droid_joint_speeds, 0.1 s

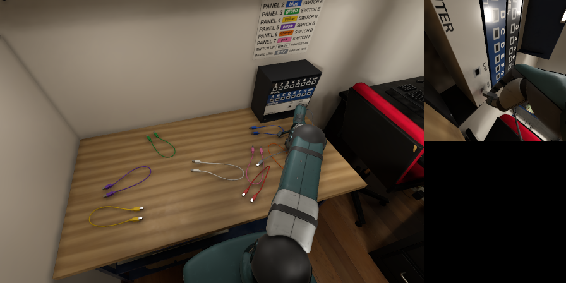R joints 40 80 65 -73 -15, 687 -514 892, 62 -72 -30, 39 -5 92, 1, tips 14 36 124, 17 58 126, 7 45 63. Torso joints 613. Base. Head -15 49. Camera 16 153 1562, 64 -17 -75, -26 -97 0

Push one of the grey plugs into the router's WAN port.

[0.00, -0.02, 0.06, -0.07, 0.00, 1.00, 0.002, -0.019, 0.005, -0.005, 0.020, 0.010, 0.000, 0.000, 0.000, 0.000, 0.000, 0.000, 0.00, 0.00, 0.00]
